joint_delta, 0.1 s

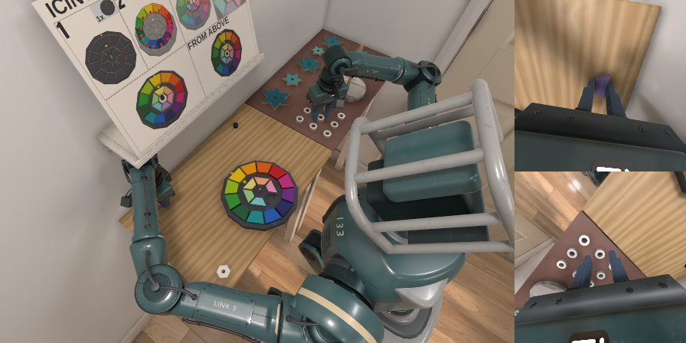R joints 94 75 -73 122 -78 107 80, 352 -321 97, 1 0 -100, 52 85 1, 31. L joints 90 28 -85 68 88 -95 123, 577 182 21, 1 -1 -100, 99 -11 1, 21. Torso joints 246. Base. Camera 123 359 819, 31 -45 -84, -80 -59 2

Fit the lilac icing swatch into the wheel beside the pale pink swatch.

L506500504502503492497496
